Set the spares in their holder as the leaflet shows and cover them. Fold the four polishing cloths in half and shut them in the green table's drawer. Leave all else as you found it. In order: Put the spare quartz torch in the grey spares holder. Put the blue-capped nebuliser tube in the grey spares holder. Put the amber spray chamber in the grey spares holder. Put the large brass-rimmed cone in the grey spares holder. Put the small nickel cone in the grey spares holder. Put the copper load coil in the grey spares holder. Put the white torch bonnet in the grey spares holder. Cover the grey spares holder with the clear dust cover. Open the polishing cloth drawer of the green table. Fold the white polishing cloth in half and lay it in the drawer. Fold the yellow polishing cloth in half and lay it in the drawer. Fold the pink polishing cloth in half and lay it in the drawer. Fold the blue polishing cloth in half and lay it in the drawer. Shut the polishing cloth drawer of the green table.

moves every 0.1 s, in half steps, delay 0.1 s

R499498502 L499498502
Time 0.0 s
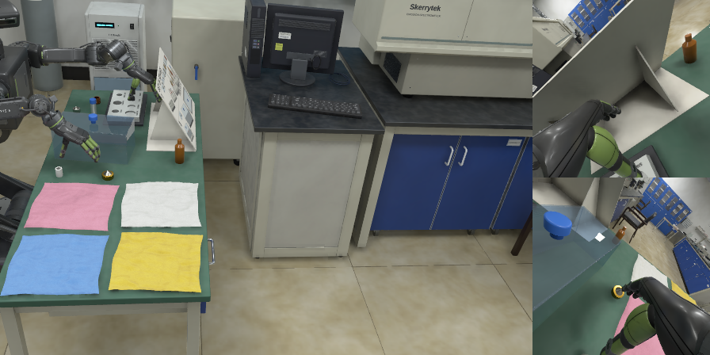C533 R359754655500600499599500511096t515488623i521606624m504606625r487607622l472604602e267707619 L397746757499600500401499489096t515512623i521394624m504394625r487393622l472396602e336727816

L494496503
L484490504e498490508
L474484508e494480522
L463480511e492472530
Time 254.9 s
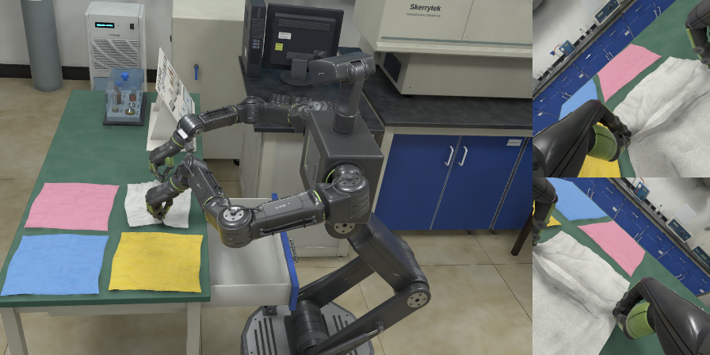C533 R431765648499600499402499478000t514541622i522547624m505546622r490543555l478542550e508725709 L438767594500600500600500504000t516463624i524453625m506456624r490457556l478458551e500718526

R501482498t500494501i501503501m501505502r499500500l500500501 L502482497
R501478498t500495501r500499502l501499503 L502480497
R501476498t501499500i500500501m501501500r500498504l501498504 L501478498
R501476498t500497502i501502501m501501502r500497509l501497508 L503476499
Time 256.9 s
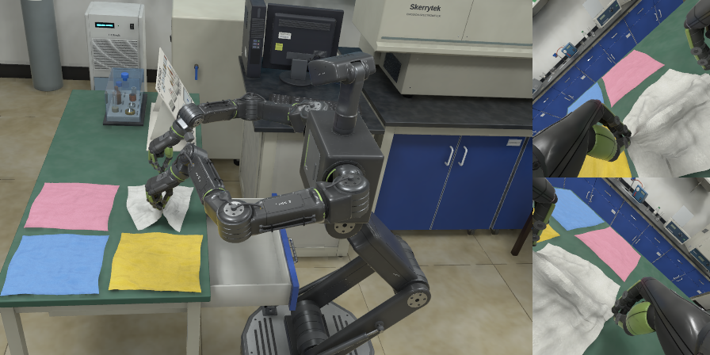C533 R431755647499600499402499478000t515541624i524551625m506551625r490540562l479540556e506722709 L438757594500600500600500503000t516463624i524453625m506456624r490457556l478458551e499714526

R501506487t500487500i500514499m501513500r500500502l500500502
R502506485500498500500t500495500i500507500m500506500r500500502
R504508486500498500500t500490500i500511500m500512500r500500502
R503508488502498501500t500497500i500505500m500506500l501499501
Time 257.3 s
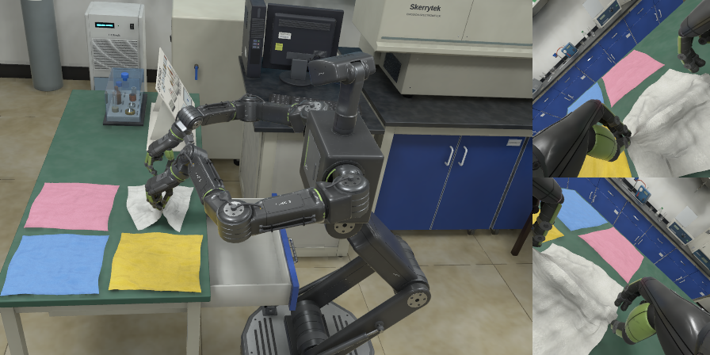C533 R431757645500600500403500476025t515527624i524567625m507567625r490540565l478540559e505723707 L438757594500600500600500503000t516463624i524453625m506456624r490457556l478458551e499714526

R503508488502498501500t500488500i500511500m500511500
R503510488500498500500t500498500i500501500m500501500
R502512492t500487500i500511500m500511500
R502514497
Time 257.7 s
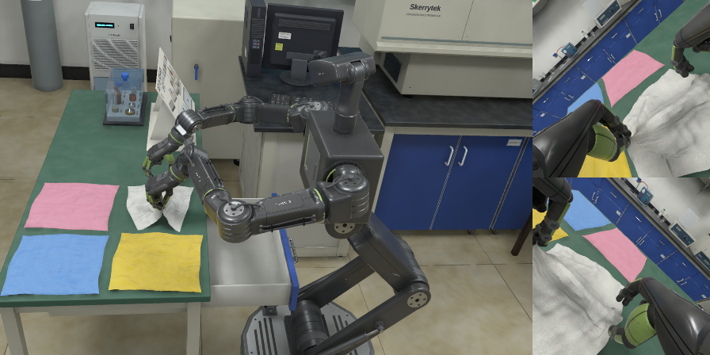C533 R431759642500600500403500474044t515518624i524577626m507577626r490540566l479539560e504724706 L438757594500600500600500503000t516463624i524453625m506456624r490457556l478458551e499714526

R504514498
R504512498
R501512498
R501514498
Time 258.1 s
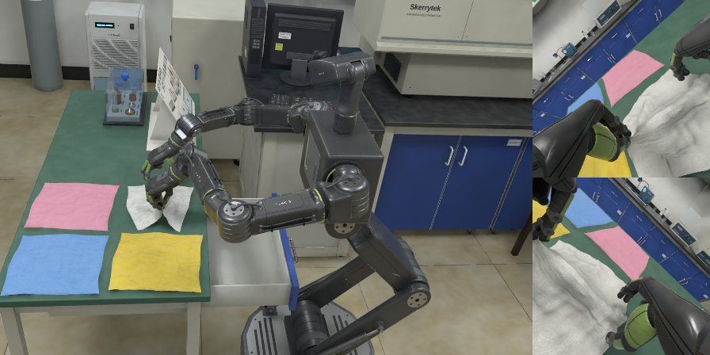C533 R431763642500600500403500474062t515508624i524585626m507585625r490540566l479539560e505726706 L438757594500600500600500503000t516463624i524453625m506456624r490457556l478458551e499714526

R503514499
R503514499
R503512499
R504510498
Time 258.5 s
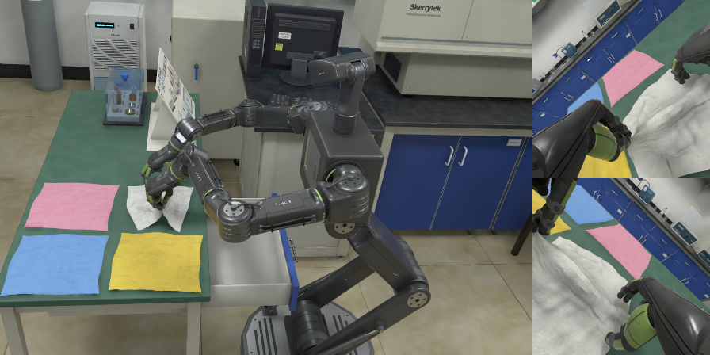C533 R431767642500600500403500474062t515508624i524585626m507586625r490540566l479539560e505727706 L438757594500600500600500503000t516463624i524453625m506456624r490457556l478458551e499714526

R504508498
R501506498
hold
hold
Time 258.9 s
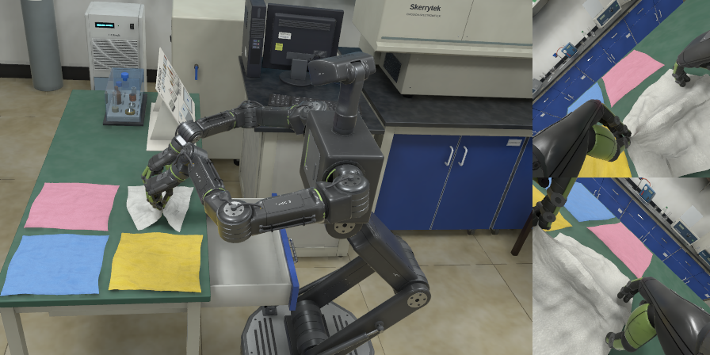C533 R431769642500600500403500474062t515508624i524585626m507586625r490540566l479539560e505728706 L438757594500600500600500503000t516463624i524453625m506456624r490457556l478458551e499714526

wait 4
R502496497
hold
hold
R503496499
hold
R503500499
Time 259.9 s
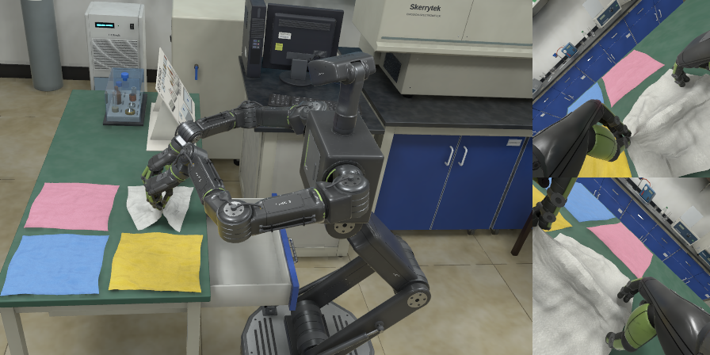C533 R431769642500600500403500474062t515508624i524585626m507586625r490540566l479539560e505728705 L438757594500600500600500503000t516463624i524453625m506456624r490457556l478458551e499714526

R503502499
R501504498
R501504498
R503506499
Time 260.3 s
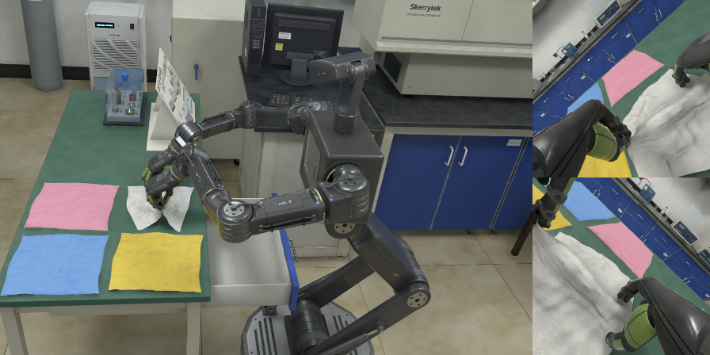C533 R431770642500600500403500474062t515508624i524585626m507586625r490540566l479539560e506728705 L438757594500600500600500503000t516463624i524453625m506456624r490457556l478458551e499714526

R503504499
R503504499
R503506499
hold
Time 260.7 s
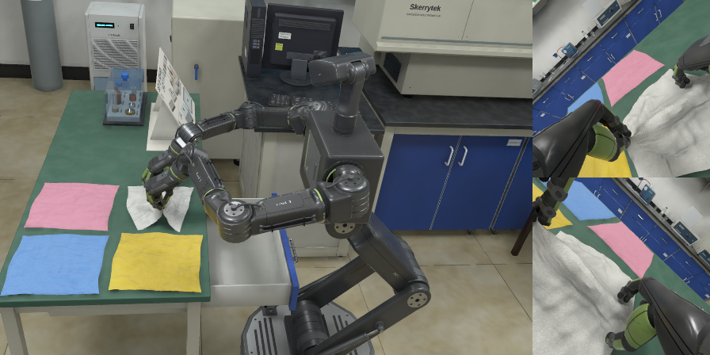C533 R431771642500600500403500474062t515508624i524585626m507585625r490540566l479539560e506729705 L439757594500600500600500503000t516463624i524453625m506456624r490457556l478458551e499714526

Rm499500500
R503506499
Rt501501500
Rm500500501
hold
Rt501504500i500497500m500497501
Rt500505500i500496500m500495501
R504504500t500505500i500496500m500495500
R504504500t500505500i500495500m500495500
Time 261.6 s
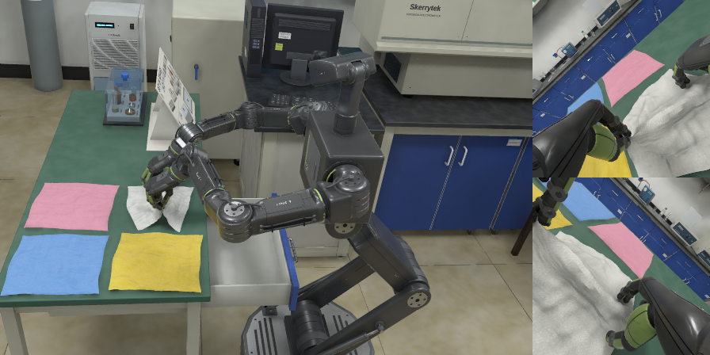C533 R431771642499600500403499474057t515511624i524582626m507584625r490540566l479539560e506729705 L438757594500600500600500503000t516463624i524453625m506456624r490457556l478458551e499714526

Rt500504500i500495500m500499500
Rt500504500i500495500
Rt500504500i500494500
Rt500504500i500494500
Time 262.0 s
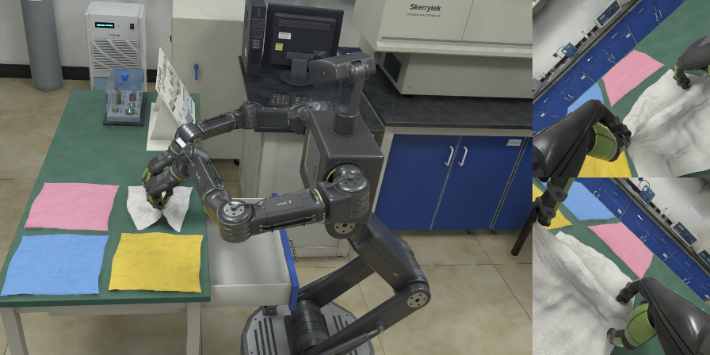C533 R431771642499600500403499474051t515514624i524577626m507584625r490540566l479539560e506729705 L439757594500600500600500503000t516463624i524453625m506456624r490457556l478458551e499714526

Rt500504500i500494500m499500500
Rt500504500i500493499
Rt500504500i500498499
Rt500504500
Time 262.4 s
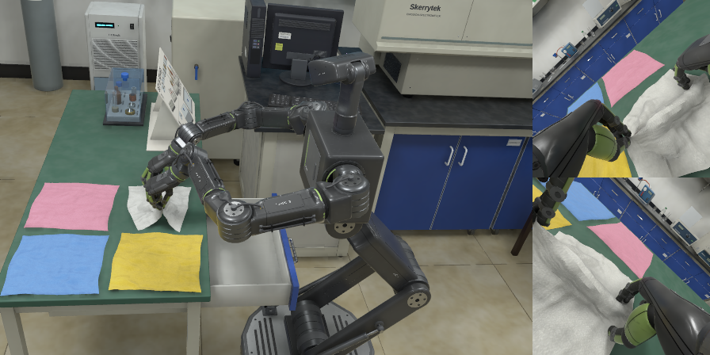C533 R431771642499600500403499474046t515518625i524574626m506584625r490540566l479539560e506729705 L438757594500600500600500503000t516463624i524453625m506456624r490457556l478458551e499714526

Rt500504500
Rt500504500
Rt500505500
R503504499m501500500
Rt500506499
hold
R501502498t500503499m500499500
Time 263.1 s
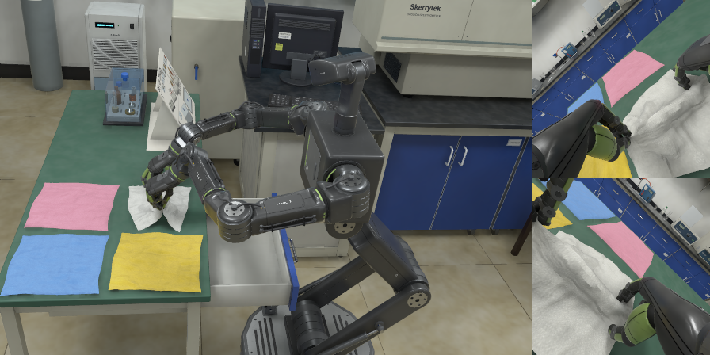C533 R431771642500600500403500474044t515521625i524574625m506586625r490540566l479539560e506729705 L439757594500600500600500503000t516463624i524453625m506456624r490457556l478458551e499714526

Rt501512497i499494499m500494499r500500498l500500498
R504502498t502522494i498489498m500489499r500500497l500500497
Rt502525492i498487497m500486498r500500497l501500497
R505502499t501518494i499489498m499487498r500500497l501501497
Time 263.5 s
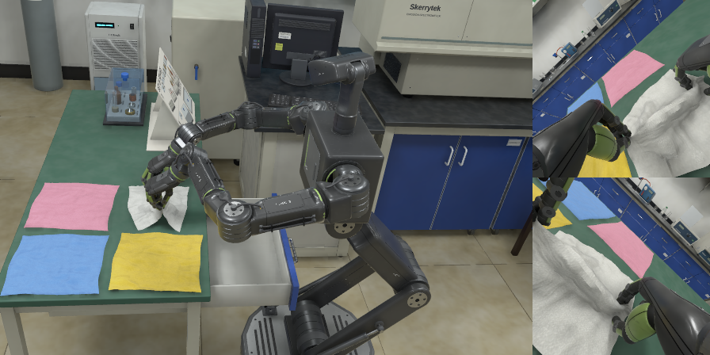C533 R431771642500600500403500474019t517538620i523565624m506579624r490540564l479539557e506729705 L438757594500600500600500503000t516463624i524453625m506456624r490457556l478458551e499714526

Rt498485505i501505502m500500501r500500502l500500502
Rt498485507i502503502m500499502
R503500499t499489505i501502502m500499502r500500503l500500503
R501502498t500499502m500498502
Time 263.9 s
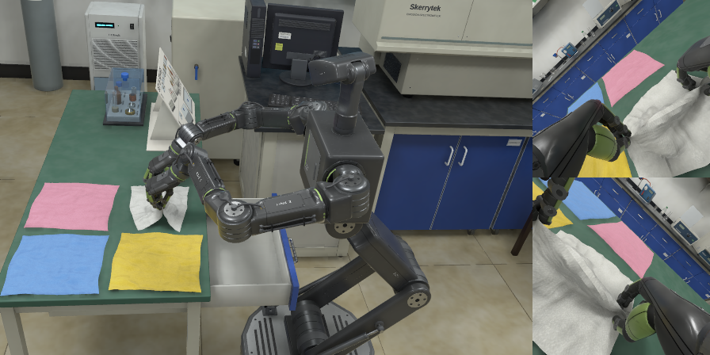C533 R431771642500600500403500474018t515534623i523563624m506572624r490540565l479539559e506729705 L439757594500600500600500503000t516463624i524453625m506456624r490457556l478458551e499714526

Rt500501501i500498501m500497501
Rt500503501i500497501m500496501
Rt500504500i500496500m500495500
Rt500505500i500494500m500494500
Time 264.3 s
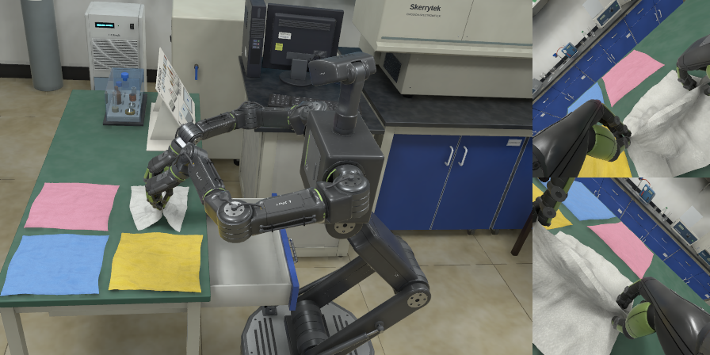C533 R431771642499600500403499474017t515534625i523561626m506571626r490540566l479539559e506729705 L439757594500600500600500503000t516463624i524453625m506456624r490457556l478458551e499714526

R503504499t500507499i500494499m500494499
Rt500502500i500494500m500494500
Rt500501499i500495500m500494500
Ri500495500m500495500
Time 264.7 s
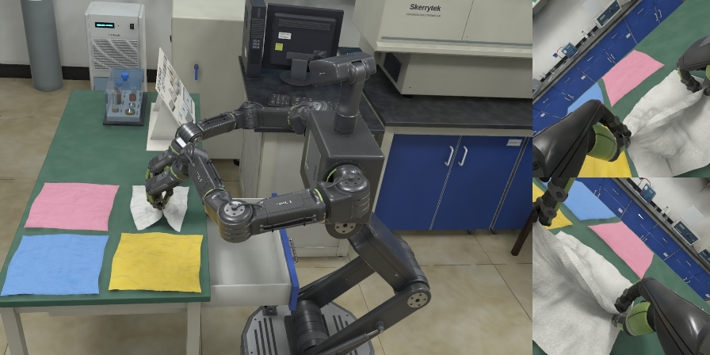C533 R431770642500600500403500474007t515536625i524554626m506563626r490540566l479539559e506729705 L439757594500600500600500503000t516463624i524453625m506456624r490457556l478458551e499714526

R500502500i500494499m500494500
R503502499m500494500
Ri500496499m500494500
Rt501510497i498495498m500495497
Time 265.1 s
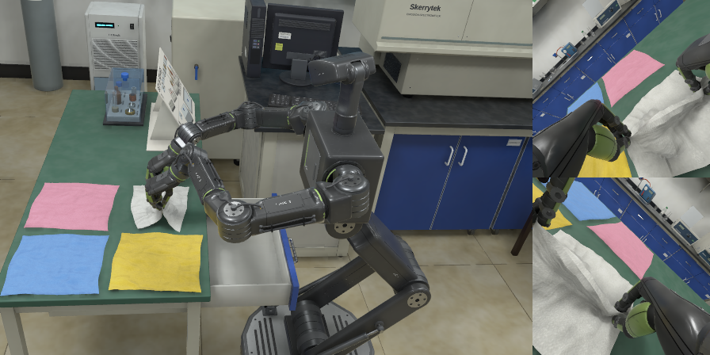C533 R431770642500600500403500474003t515536625i524549625m506559626r490540566l479539559e506729705 L438757594500600500600500503000t516463624i524453625m506456624r490457556l478458551e499714526

Rt502521493i497491496m499491495r500500497l500500498
Rt503530487i495486494m499488493
Rr500500497l501500497
Rr500500497
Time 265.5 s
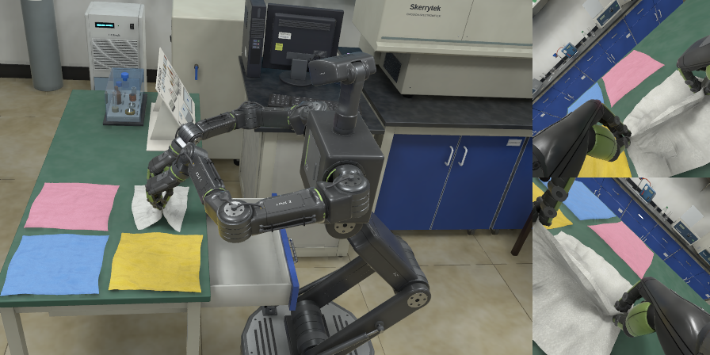C533 R431771642500600500403500474000t515538624i524550626m506555624r490540563l479539557e506729705 L439757594500600500600500503000t516463624i524453625m506456624r490457556l478458551e499714526

Ri496484493r500500497l501501498
Rr500500497l500500498
Rr500500497l500500498
Rl500500498
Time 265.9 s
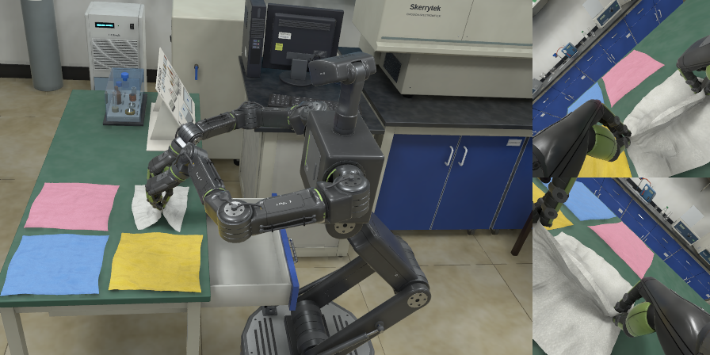C533 R431771641500600500403500474000t514538624i523549625m506555624r490540560l479540555e506729705 L439757594500600500600500503000t516463624i524453625m506456624r490457556l478458551e499714526

Rr500501498l500501498
Rl500501498
hold
R501500503r499501499l500501499 L501496498
R501496503 L501492498
R501488503r500501499l500501499 L501488498
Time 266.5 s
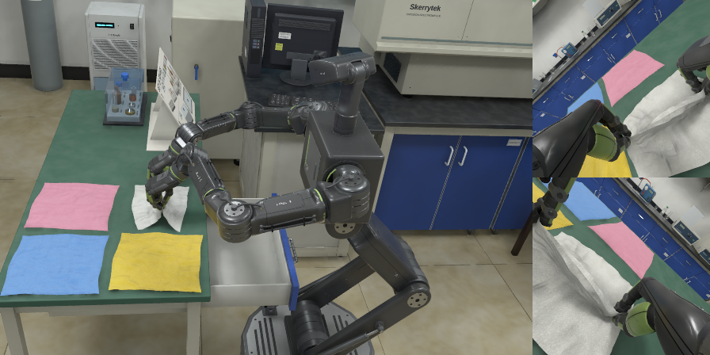C533 R431770642500600500403500474000t515538624i523549625m506554624r490541557l478541551e506729705 L438757594500600500600500503000t516463624i524453625m506456624r490457556l478458551e499714526

R500480500m499490495r500502499 L503486499
R500474500 L504484498
R503470499 L504482498
R503470499 L504480498
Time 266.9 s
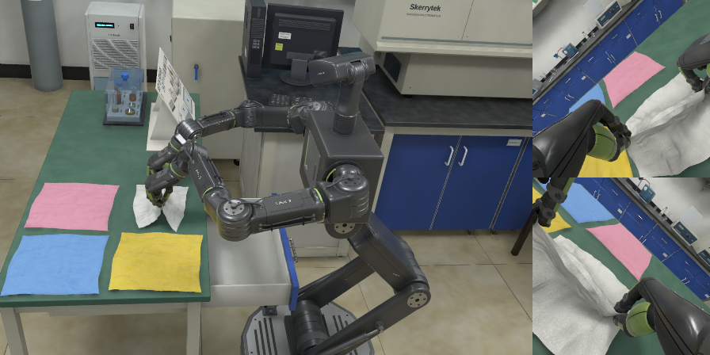C533 R431767642500600500403500474000t514538624i523549625m505553623r490543556l478542551e505728706 L438754594500600501600500503000t516463624i524453625m506456624r490457556l478458551e499712526

R502470501 L504480498
R502470501 L502482497
R502470501 L501480498
R502470501 L501480498
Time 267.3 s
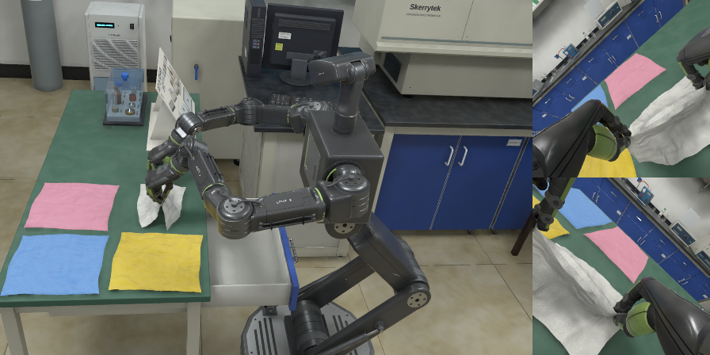C533 R431761642500600500403500474000t514538624i523549625m505553623r490543556l478542551e505726706 L439751594500600500600500503000t516463624i524453625m506457624r490457556l478458551e499711526

R502470501 L503480499
R502470501 L504482498e499482497
R502470501 L504482498e499482497
R502470501 L502480497e499492502
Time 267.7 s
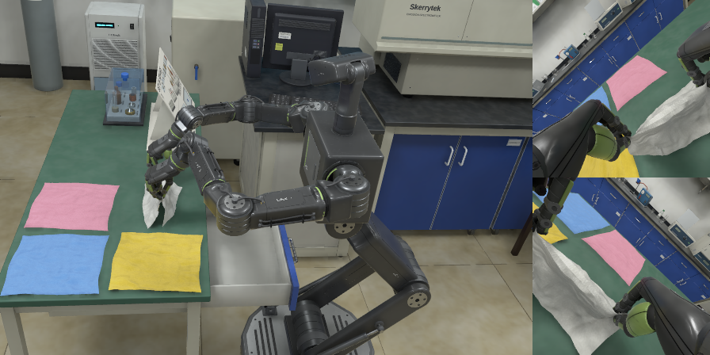C533 R431755643500600500403500474000t513539624i523549625m505553623r490543556l478542551e504723706 L438747594500600501600500503000t516463624i524453625m506457624r490457556l478458551e499708526

R503470499 L502480497
R502472501 L501480498
R502472501 L501482498
R502470501 L503480499
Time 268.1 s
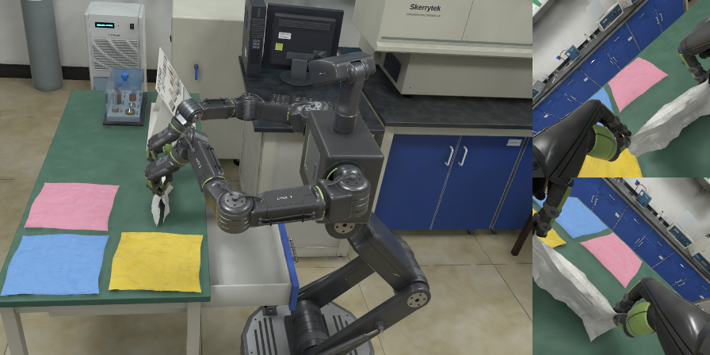C533 R431749643500600500403500474000t513539624i523549625m505553623r490543556l478542551e503721706 L438743593500600501600500503000t516463624i524453625m506457624r490457556l478458551e499706526

R503470499 L504480498
R503472499 L502482497
R502476501 L502484497
R500482500 L501488498
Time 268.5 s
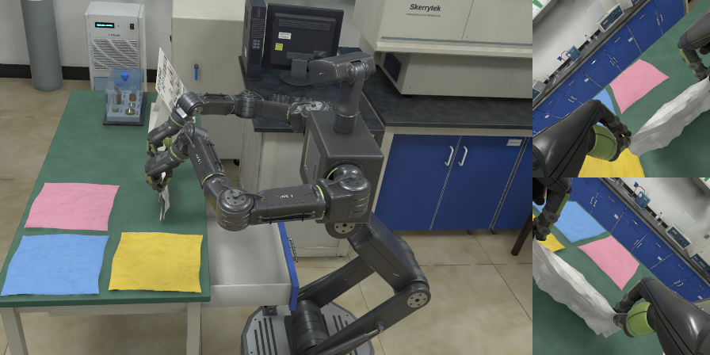C533 R432743644500600500403500474000t513539624i523549625m505553623r490543556l478542551e502719706 L438740593500600501600500503000t516463624i524453625m506457624r490457556l478458551e498704526

R501486498 L503490499
hold
R503496499
hold
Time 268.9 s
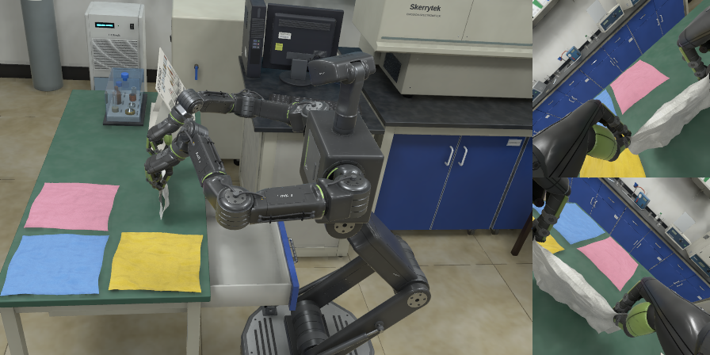C533 R431741644500600500403500474000t513539624i523549625m505553623r490543556l478542551e502718706 L438738594500600501600500503000t516463624i524453625m506457624r490457556l478458551e498703526

hold
L502498497
hold
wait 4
R507494495 L507496495
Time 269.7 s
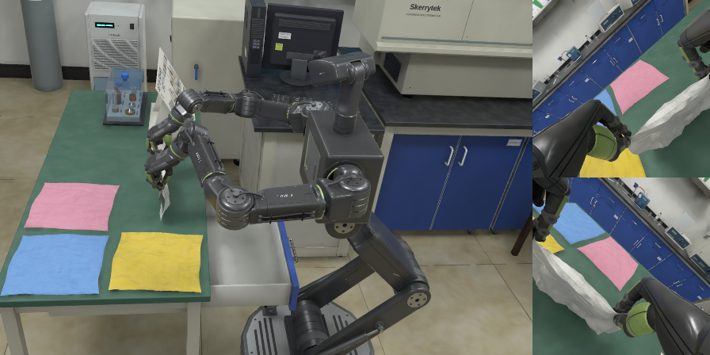C533 R431741644500600500403500474000t513539624i523549625m505553623r490543556l478542551e502718706 L438738593500600501600500503000t516463624i524453625m506457624r490457556l478458551e498704526

R514492492 L514494492
R523490488 L524492486
R530490485 L531492483
R534490481 L534492481
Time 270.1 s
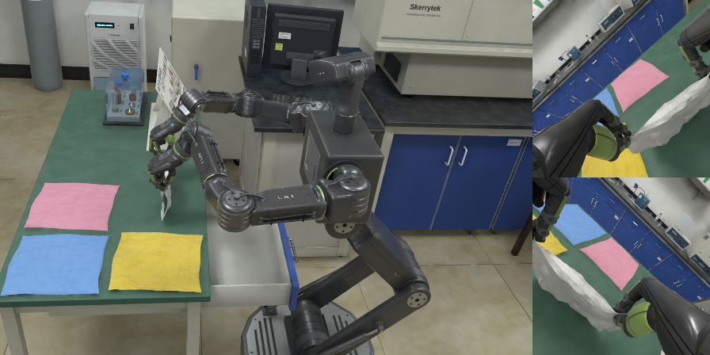C533 R435740642500600500403500474000t513539624i523549625m505553623r490543556l478542551e502718706 L442737592500600501600500503000t516463624i524453625m506457624r490457556l478458551e499704524

R538490478 L538492478
R541490478 L541492478
R543492479e501494503 L541494478e513494470
R543492479 L543494479
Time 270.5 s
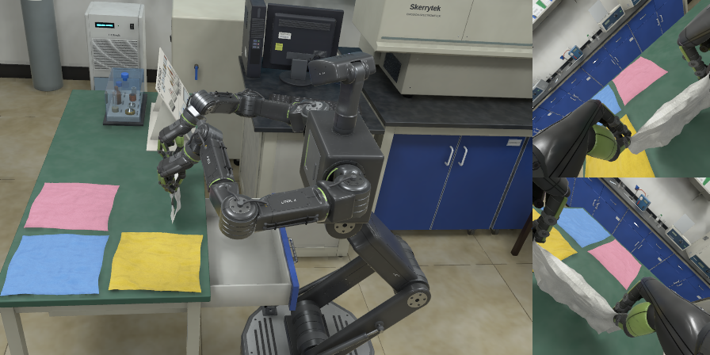C533 R443739638500600500403500474000t513539624i523549625m505553623r490543556l478542551e502718706 L450736587500600501600500504000t516463624i524453625m506457624r490457556l478458551e501704518

R541492478 L543494479
R541494478 L541496478
R541496478 L541498478
R541496478 L541498478
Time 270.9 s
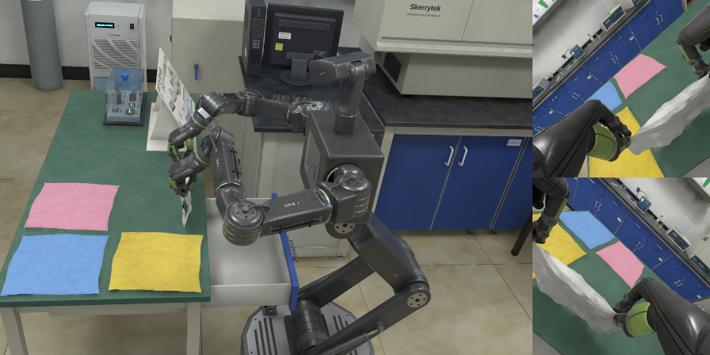C533 R451738633500600500403500474000t513539624i523549625m505553623r490543556l478542551e502717706 L459736583500600501600500503000t516463624i524453625m506457624r490457556l478458551e504703512

R543496479 L540498479
R543498479 L542498480
R543498479 L543498479
R543500479 L541500478
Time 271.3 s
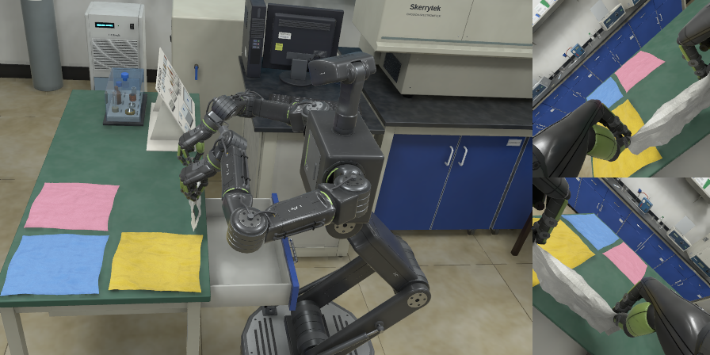C533 R460738629500600500403500474000t513539624i523549625m505553623r490543556l478542551e501717705 L467735579500600501600500503000t516463624i524453625m506457624r490457556l478458551e507704506

R541500478 L541502478
R541502478 L542504480
R542502480 L542504480e517498475
R542504480 L542504480
